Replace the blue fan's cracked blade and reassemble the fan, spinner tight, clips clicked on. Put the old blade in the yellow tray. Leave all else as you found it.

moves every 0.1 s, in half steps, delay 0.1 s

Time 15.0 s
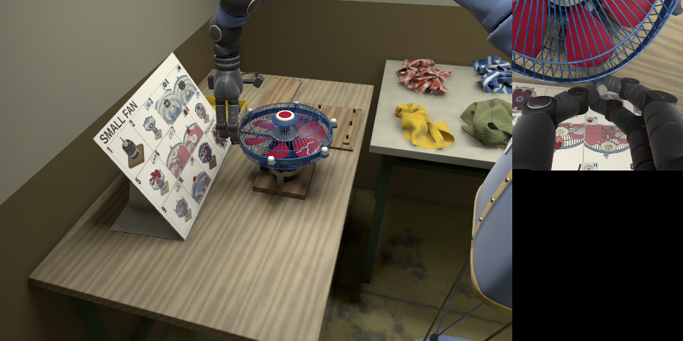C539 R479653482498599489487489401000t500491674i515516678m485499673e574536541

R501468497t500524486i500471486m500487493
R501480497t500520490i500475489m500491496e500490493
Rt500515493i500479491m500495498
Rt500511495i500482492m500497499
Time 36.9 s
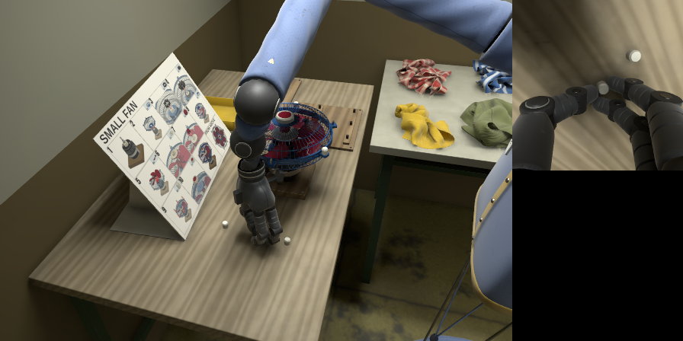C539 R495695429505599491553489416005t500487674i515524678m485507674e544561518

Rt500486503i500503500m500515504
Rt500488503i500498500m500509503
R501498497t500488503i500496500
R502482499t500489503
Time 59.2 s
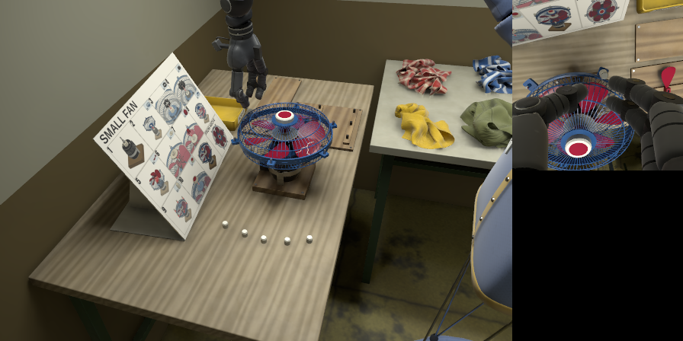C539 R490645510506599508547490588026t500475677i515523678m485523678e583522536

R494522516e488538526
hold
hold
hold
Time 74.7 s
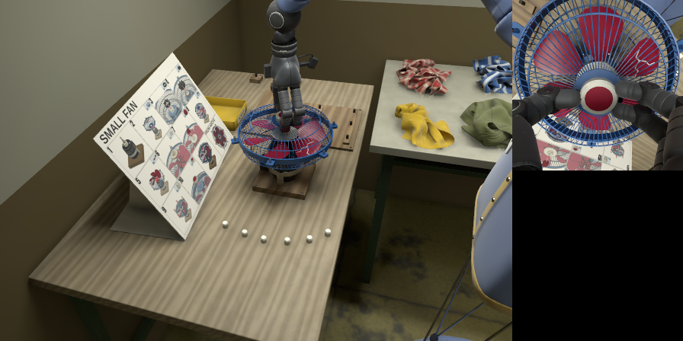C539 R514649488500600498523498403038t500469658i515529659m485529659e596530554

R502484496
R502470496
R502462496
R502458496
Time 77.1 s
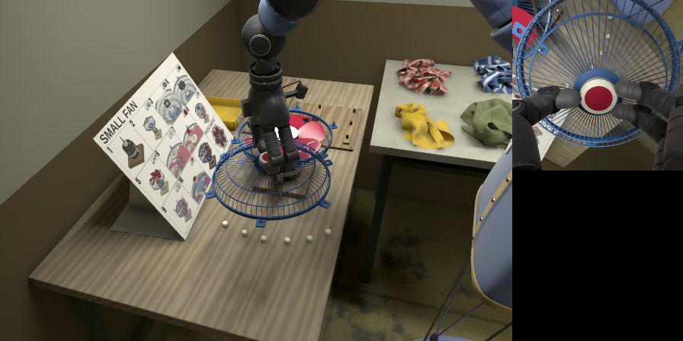C539 R502638420501600500539499408037t500469658i515529659m485529660e563519506

R485564403500492500500e434542431
R487586420498494501500e433554441
R488596429498494501500e438560447
R490600433499494503500e439566446
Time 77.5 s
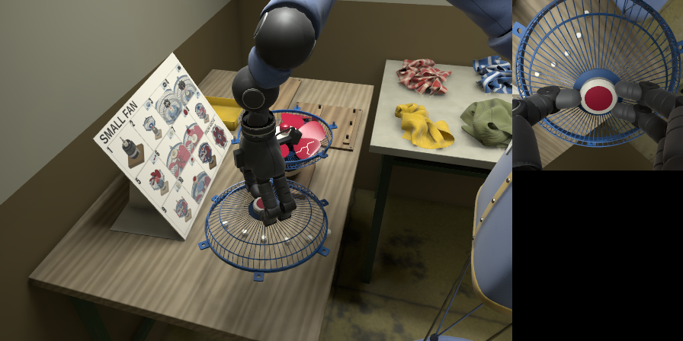C539 R499655402502600500544499410037t500469658i515529659m485529660e549529490

R491600434499496503500e441570445
R491600434499496503500e444570443
R492598436498496501500e450570441
R495584451498496501500e462560456
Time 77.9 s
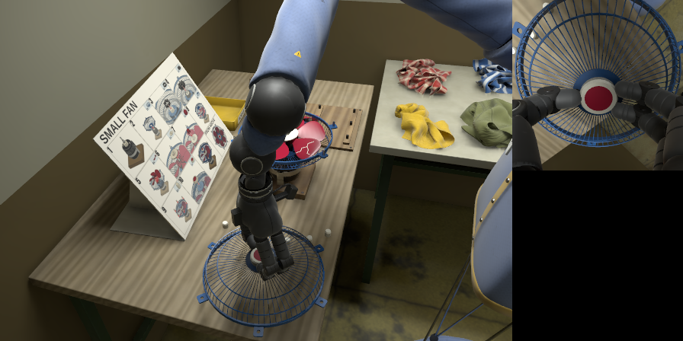C539 R496677388502600500547499412037t500469658i515529659m485529660e537543477

R496568472
R498546489
R502530499
R502512503
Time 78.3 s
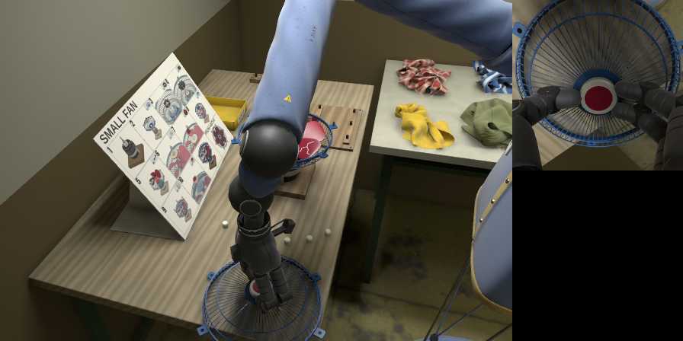C539 R495688384502600500548499412037t500469658i515529660m485529660e533551473

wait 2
R502500499t500522490
Rt500511496i500490497m500490497
Rt500499500i500499500m500500501
Rt500498500i500501500m500502500
Rt500497500i500503500m500503500
Rt500497500i500504500m500504500
Rt500495503i500506503m500506503
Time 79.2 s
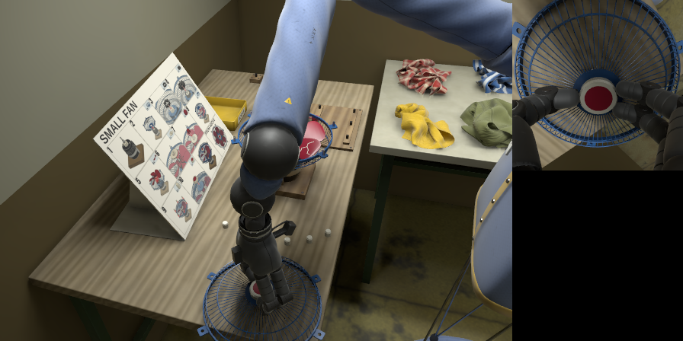C539 R496689384502600500548499412043t500466658i515532660m485531660e533551473

R502500499t500495504i500506504m500507504
Rt500495504i500506504m500507504
Ri500505504m500506504
Rt500496502m500506503
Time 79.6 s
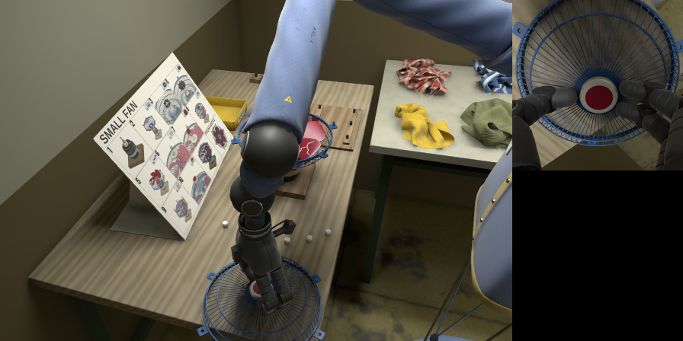C539 R496688384501600499548499412051t500463661i515536663m485536663e533551473

R502494499i500504503
R503476501
R506452517503510501500t500500499m500501501
R511432547503526501500t500502499i500498498m500497498e527460549
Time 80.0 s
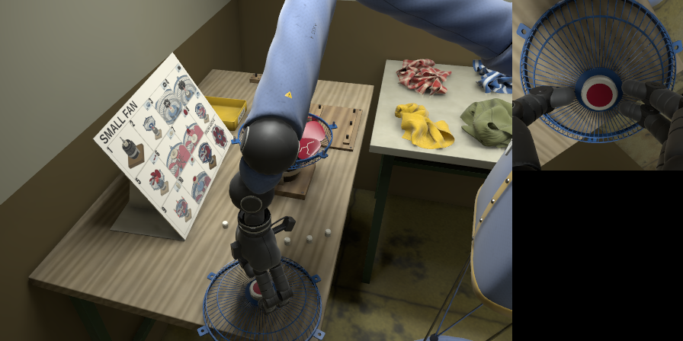C539 R496683386501600500545499411058t500460662i515540666m485540665e535548475

R515424576500542500500e536460582
R518424598500554500500i500497498e542466602
R519426607502558499500e548472607
R520426609502560499500m500499500e554472606
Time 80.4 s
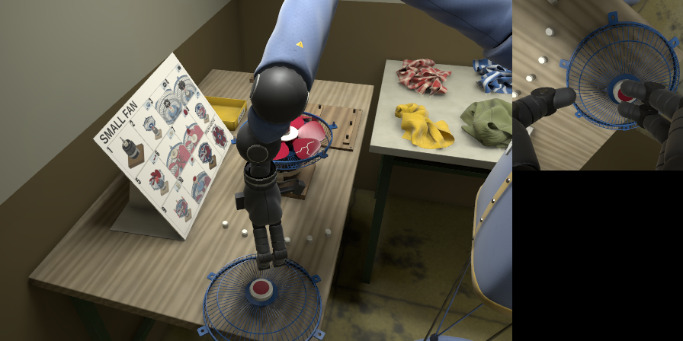C539 R499667405500600500511499401053t500462661i515537663m485537663e544540495

R520426609502560499500e558474601
R519424607502562499500e563472598
R521438610501564497500e563482595
R521452617502566496500
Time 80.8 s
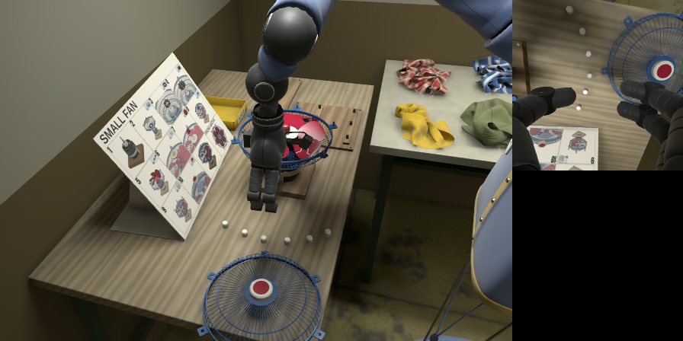C539 R504653428500600499466499406053t500462661i515537663m485537663e558534518

R522470624503568498500
R523484625502570499500e574492586
R524490630502572499500e585478576
R525488627502572499500e580492577
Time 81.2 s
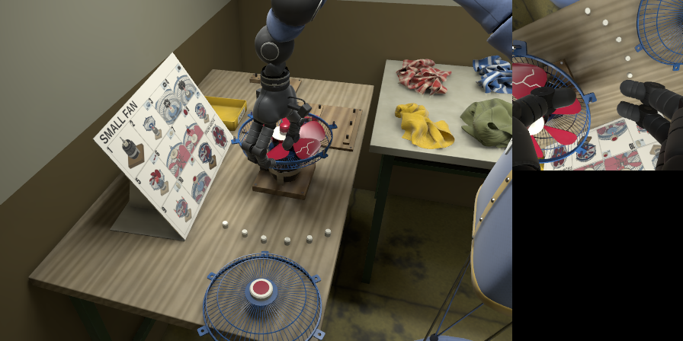C539 R508649456500600499423500436053t500462661i515537663m485537663e574532537

R524490622502570499500e572512579
R522492624502570499500e574514574
R520492606502558499500e568492547
R515494576502542499500e551484524
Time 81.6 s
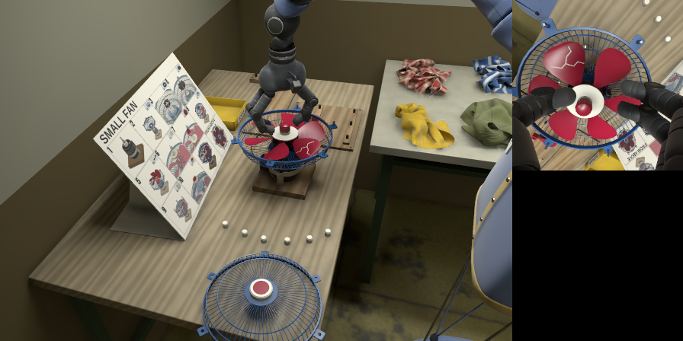C539 R513647482500600499402500480053t500462661i515537663m485537663e591533552

R509494540504526500500
R504498514
hold
hold
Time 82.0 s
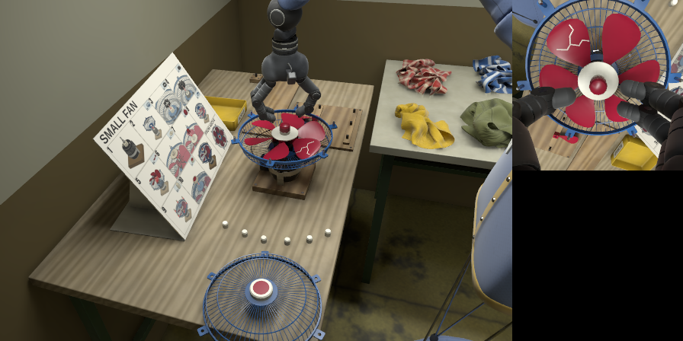C539 R514647487500600500400500491053t500462661i515537663m485537663e594531554

Rt500501500i500499499m500499499
R502510499t500505497i500495497m500495497
R502526499
R501536497498500501500t500504498i500496498m500496498
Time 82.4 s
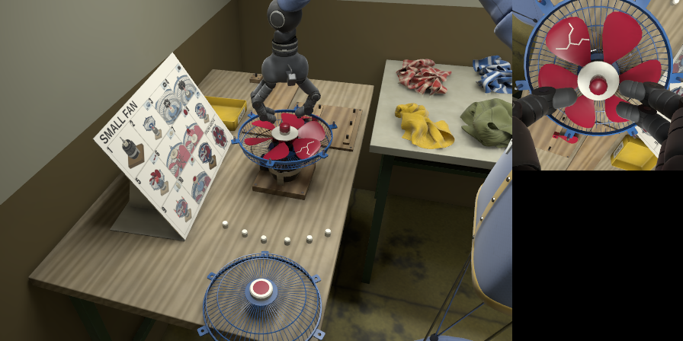C539 R514650488501600500400501491045t500465659i515533661m485533661e593533554

R501534497i500496499m500495499
R503528498t500501500i500495500e492518505
R502522496t500497501i500496500m500496500e491512501
Rt500505498i500494498m500494498
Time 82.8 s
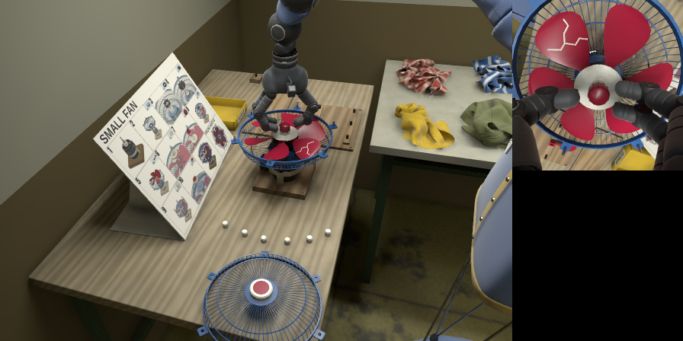C539 R514657488500600500400500491039t500466659i515528660m485529660e592536555

R501502497t500505500i500499500m500499500
Rt500507498i500496499m500497499
Rt500502501i500502501m500502501
Rt500502501i500497501m500497501
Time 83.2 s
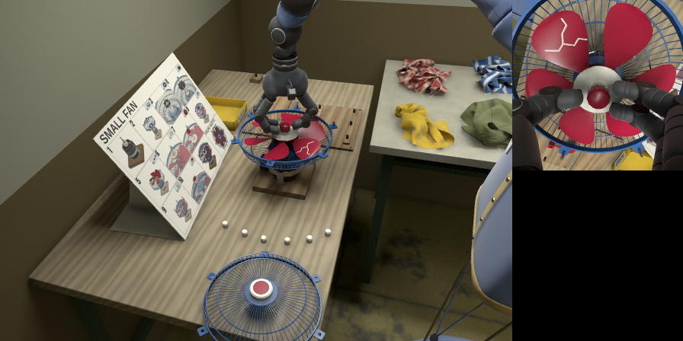C539 R514657488500600500400500491031t500472658i515525660m485526659e592536556

Rt500510501i500490501m500490501
Rt500501500i500499500m500499500
Rt500505497i500496497m500496498
Rt500511494i500492495m500493496
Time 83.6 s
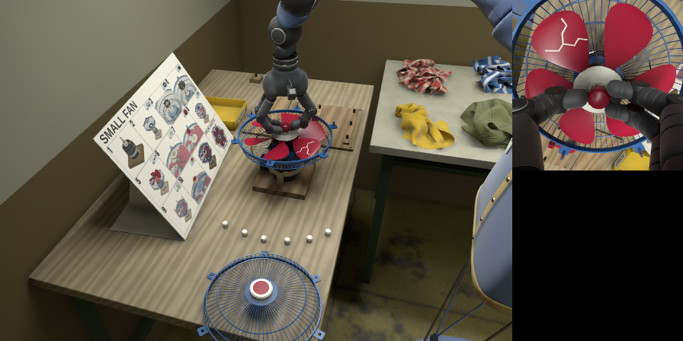C539 R514657488500600500400500491023t500476658i515521660m485522660e592536556

Rt500519489i500484492m500485492
Rt500518490i500485493m500486493
Rt500519490i500484493m500485493
hold
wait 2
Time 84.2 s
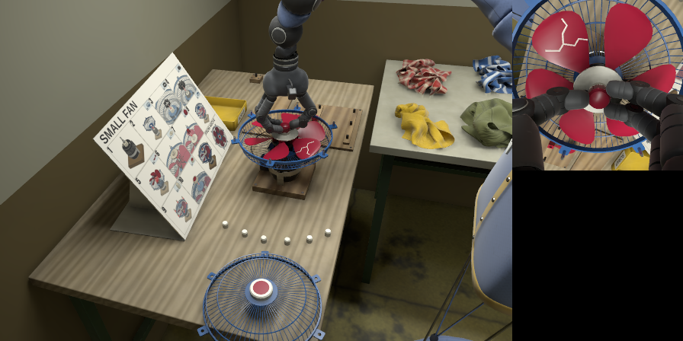C539 R514657488499600499400499491017t500479657i515519659m485519659e592536556

hold
R501498497502494499500
R501498497502464499500
R499498498502430499500e500490493
R499498498500410500500
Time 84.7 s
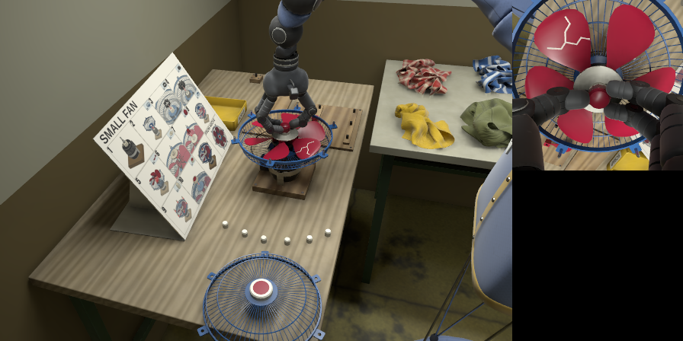C539 R514657488500600500404500474017t500480658i515519659m485519659e592535555

R499498498502404499500e501484490
R499498498502402499500
R501498497502402499500e500482486
R501498497500402500500
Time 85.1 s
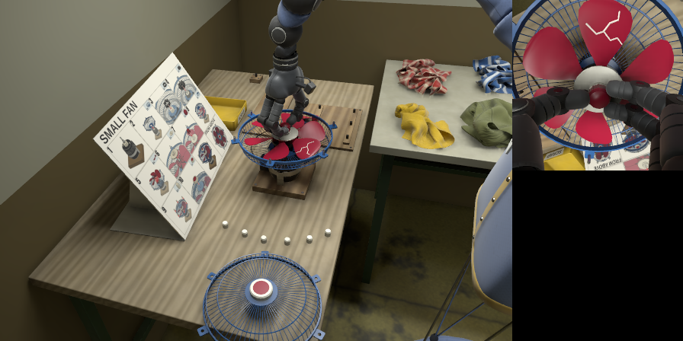C539 R514657488500600500443500418017t500480658i515519659m485519659e593532553

R501498497500402500500i500483491e500482486
R501498497503404501500
R500498496503404501500e496482483
R501498497502402499500
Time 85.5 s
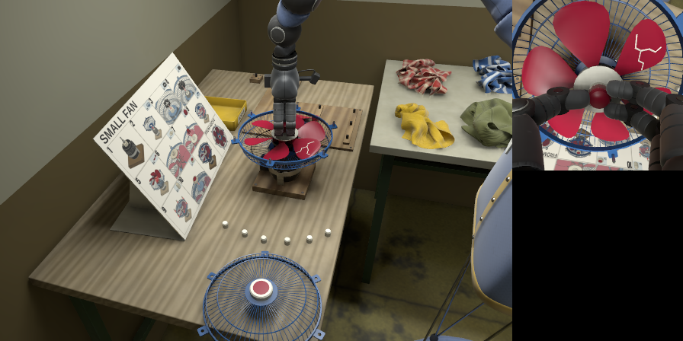C539 R514657488500600500512500401017t500480658i515519659m485519659e593527549

R501498497500404500500e502482484
R502498496501404502500
R502498496501402502500
R502498496501402502500e499482484
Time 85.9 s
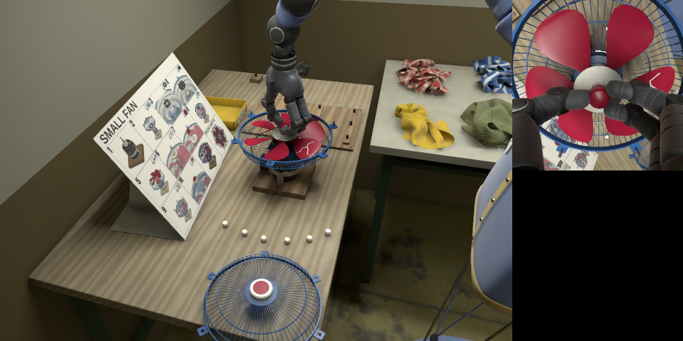C539 R514657488500600499574499433017t500480658i515519659m485519659e594523546

R502498496501402502500
R502498496501404502500e501482483
R503498498501404502500
R503498498501402502500e503482482
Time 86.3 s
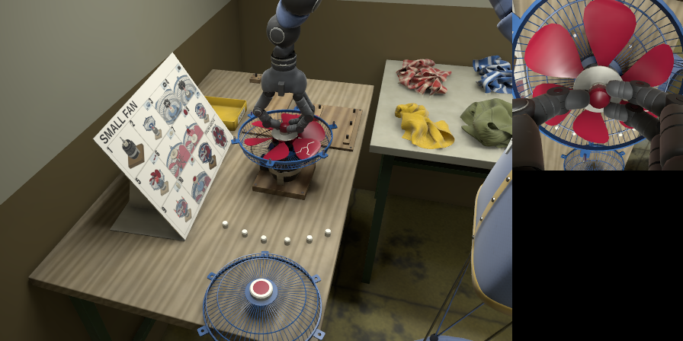C539 R514657487500600500600500499017t500480658i515519660m485519659e594518542

R503498498500402500500
R503498498500400500500e503482482
R502498499501398502500
R503498501499398503500e504480481
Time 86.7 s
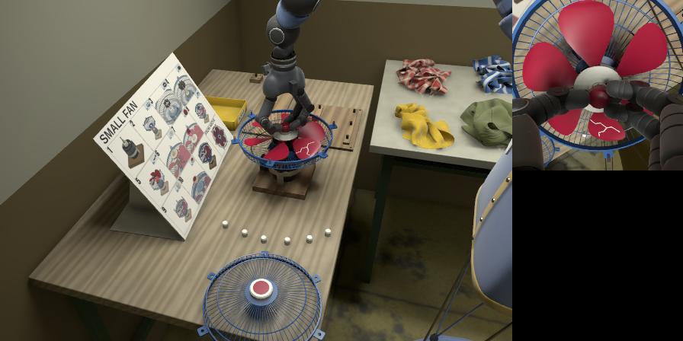C539 R514657487501600500575499566017t500480658i515519659m485519659e594514537

R503498501498400501500
R503498501500400500500
R503498501500398500500e501482480
R503498501500398500500
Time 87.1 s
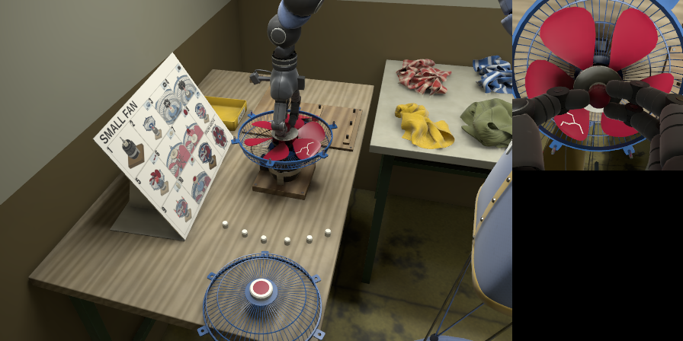C539 R514657487500600500510500599017t500479658i515519659m485519659e595509531

R501498502500400500500
R501498502500404500500e502520525
R501498502498416501500e500552562
R501498502497448499500e497546554
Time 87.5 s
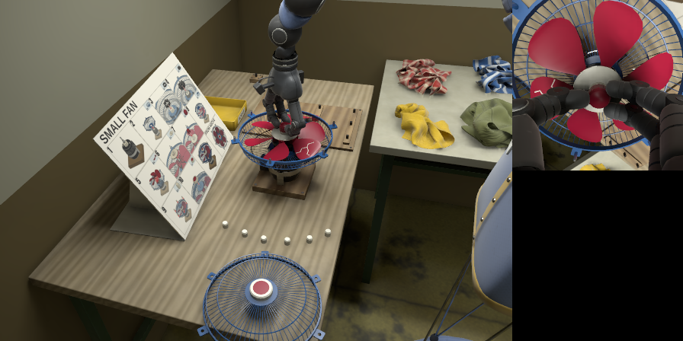C539 R514657487500600501442499581017t500480658i515519660m485519660e595511535

hold
hold
hold
Rt500509495i500491496m500492496
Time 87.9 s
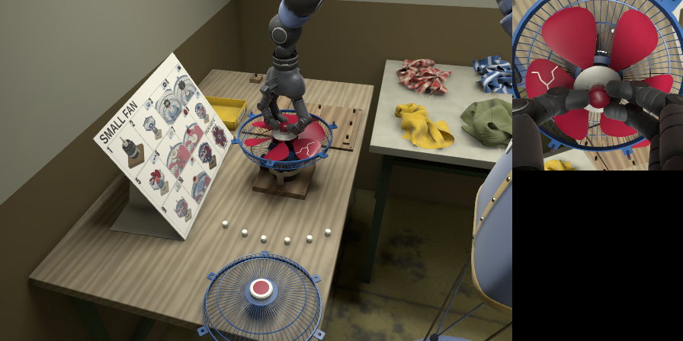C539 R514657487500600500430500571017t500479658i515519660m485519660e595513537

Rt500499500i500499500m500499500
Rt500498500i500501500m500501500
Rt500497500i500503500m500503500
Rt500497500i500505500m500505500
Rt500496500i500506500m500506500
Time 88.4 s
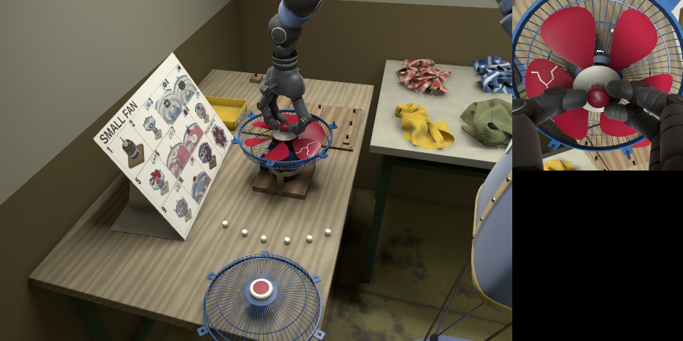C539 R514657487500600500430500572023t500475658i515521660m485521660e595513537

Rt500496500m500505500
hold
Rt500499500
hold
R501498497501518502500e494532528
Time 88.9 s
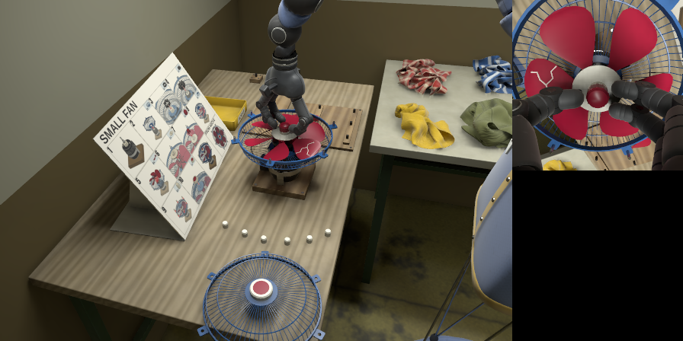C539 R514657488500600500430501572031t500472658i515526660m485526660e595513537

R500498496500554500500e490564559
R501500497500580500500e487576565
R501500497500592500500
R501498494502596499500
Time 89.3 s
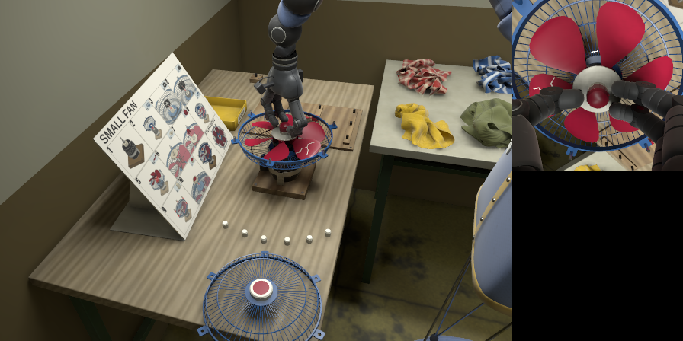C539 R514657488500600500466500594031t500472658i515526660m485526660e594525548

R500496493502596499500
R500496496500596500500e495522515
R499498498500598500500
R502498499500598500500
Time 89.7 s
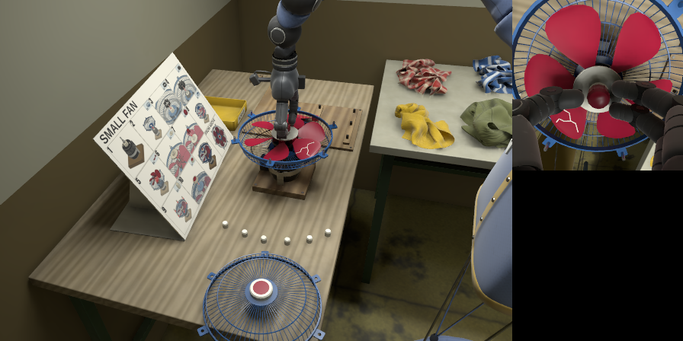C539 R514657487500600500537500593031t500472658i515526660m485526660e592530551

R501500497500596500500e497522514
R501498497500596500500
R501496497500596500500
R501498497500596500500e496520512
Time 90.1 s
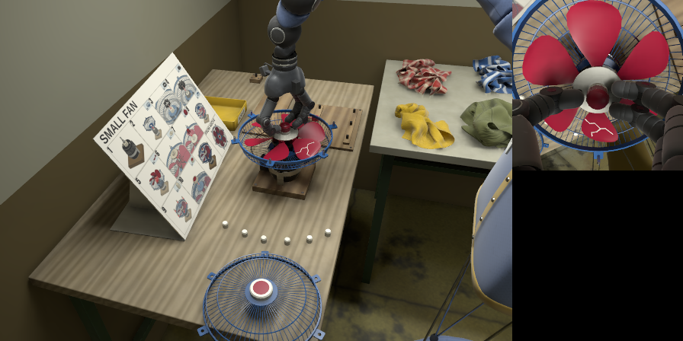C539 R514657488500600500589500546031t500472658i515526660m485526660e592534554

R501498497502596499500
R501498497502596499500e496508505
R502498499500594500500e502504503
R502496499500590500500
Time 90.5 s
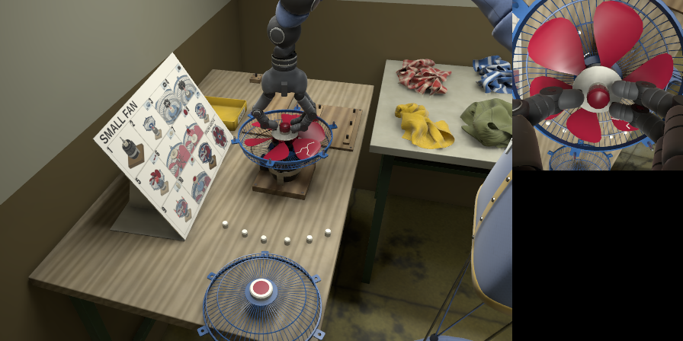C539 R514657488500600500597500477031t500472658i515526660m485526660e591535555

R503496498500592500500e498518511
R501498497500594500500
R501500497500596500500e497520509
R501498497500596500500
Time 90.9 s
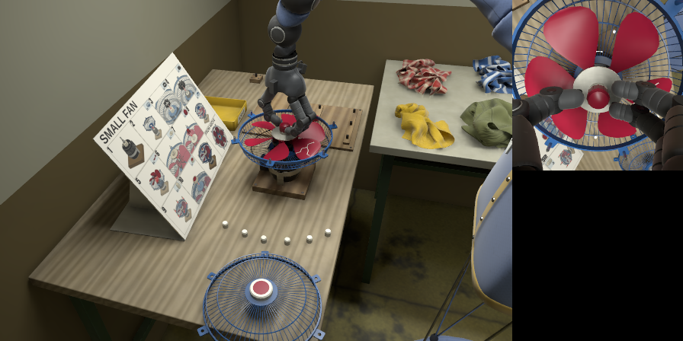C539 R514657488500600500560500420031t500472658i515526660m485526660e591539557

R502496496500598500500e498518511
R502498496500596500500
R502498496500596500500e497520509
R503498498500598500500
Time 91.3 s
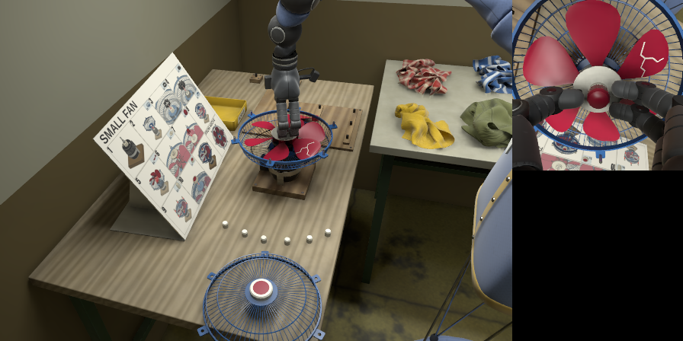C539 R514657488500600500493500400031t500472658i515526660m485526660e590542559

R503498498500596500500e499518510
R502498496499596498500
R500498496499598498500e495518508
R501498497500596500500e495514503
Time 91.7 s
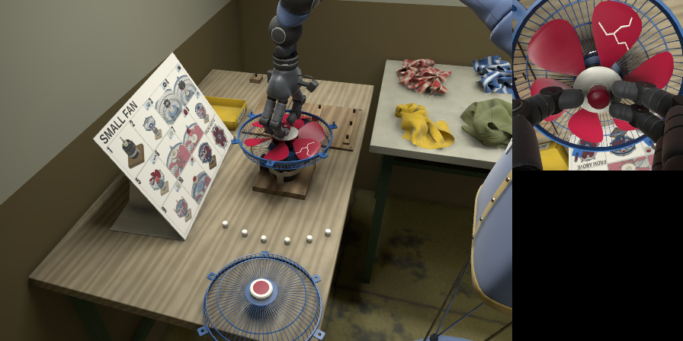C539 R514657488500600500429500430031t500472658i515526660m485526660e590546560

R502496496502592499500e505476490
R502496496500586500500e508464483
R502496496501556502500
R501498497
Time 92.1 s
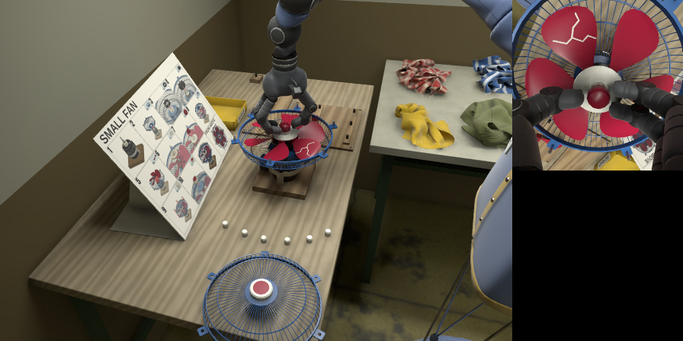C539 R514657488500600500401500487031t500472658i515526660m485526660e591541558

hold
hold
R502496496500500500500t500504500i500497500m500497500
R502496496t500506500i500495500m500495500
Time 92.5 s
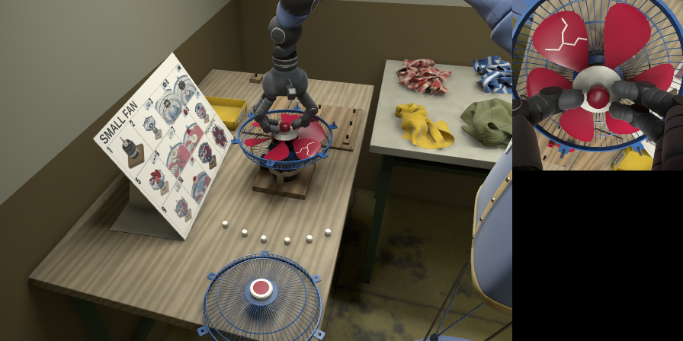C539 R514657488500600500400500491031t500472658i515526660m485526660e591541558

hold
Ri500495500m500496500
Rt500498500i500501500m500501500
Rt500500499i500499499m500499499
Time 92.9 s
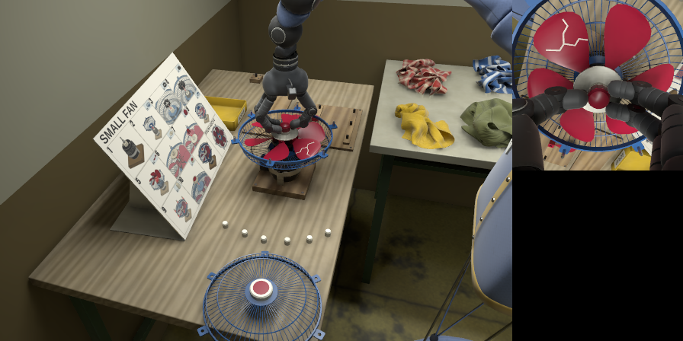C539 R514657488500600500400500491022t500476658i515521660m485521660e591541558

Rt500505497i500496498m500496498
Rt500511495i500491496m500491496
Ri500491497m500491497
Rt500510496i500491497m500492497
Rt500510496
Ri500491496m500491496
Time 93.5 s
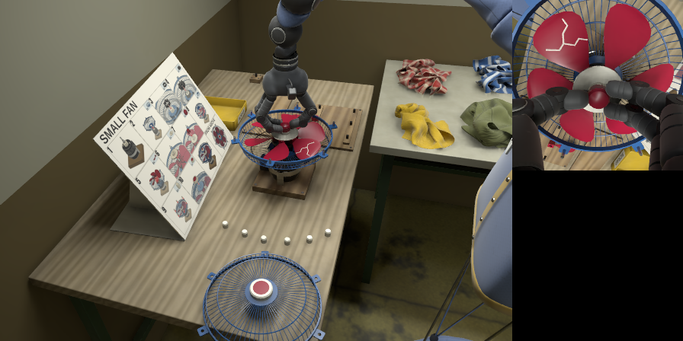C539 R514657488500600500400500491017t500479657i515519659m485519659e591541558

R501498497500496500500t500511495i500490496
R501498497500468500500
R501498497500434500500e501490494
R501498497502412499500
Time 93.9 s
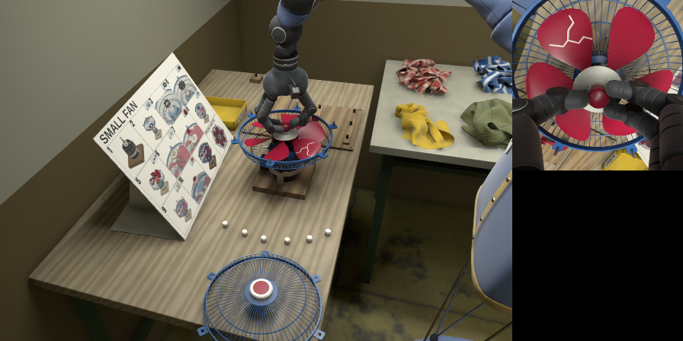C539 R514657488499600500406499467017t500479658i515519660m485518659e591540558

R501498497502406499500e501486490
R501498497500404500500
R501498497500402500500e502486492
R501498497502404499500
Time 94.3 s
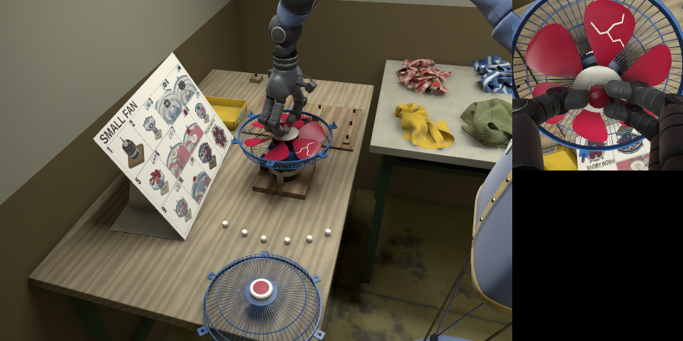C539 R514657488500600499450499413017t500479658i515519660m485518659e592536556

R501498497502404499500e499484487
R501498497500404500500
R501498497501402502500e502484489
R501498497501404502500
